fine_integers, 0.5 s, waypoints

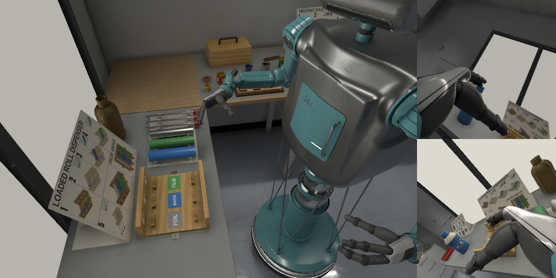R 370 -225 1020, 21 97 -10, 97 -22 -9, 96, tips 15 -12 123, 21 106 124, 4 106 125. L 268 320 1063, 61 -79 -7, -73 -53 -42, 96, tips 15 12 123, 21 -106 124, 4 -106 125. Base. Camera 650 472 1660, -24 -66 -71, -93 37 -4
37023,-22506,102026,-14827,-10930,-12462,9600,1501,-1200,12308,2122,10561,12426,403,10631,12533,26789,32034,106325,16374,-13062,18954,9600,1513,1193,12311,2122,-10562,12426,405,-10615,12531,0,0,0

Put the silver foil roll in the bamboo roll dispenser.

37021,-22504,100830,-14823,-10929,-12465,9600,1500,-1198,12309,2123,10560,12426,403,10630,12534,26782,32030,106284,16343,-13049,18992,9600,1512,1192,12312,2123,-10561,12426,405,-10614,12531,-3,-2,-2
